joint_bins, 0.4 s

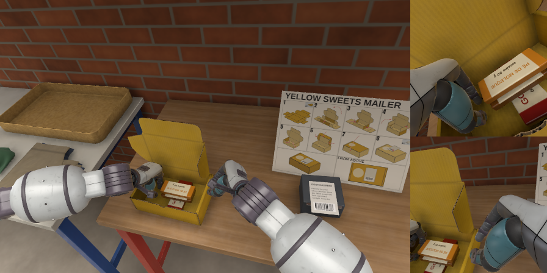R joints 70 40 -58 113 39 -54 79, 713 21 135, 1 62 -78, 100 -1 1, 6, tips 22 39 152, 24 76 153, 9 54 92. L joints 82 57 -80 110 32 -64 65, 717 258 24, 2 7 -100, -100 -2 -2, 4, tips 22 -42 153, 23 -78 155, 9 -54 93. Torso joints 474. Base. Camera 264 -197 835, 65 31 -69, 32 -94 -12

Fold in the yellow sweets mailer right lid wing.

134 118 117 136 110 93 130 25 128 128 128 128 128 128 129 128 128 128 128 128 128 128 127 128 32 127 131 128 128 127 129 128 128 128 128 128 128 128
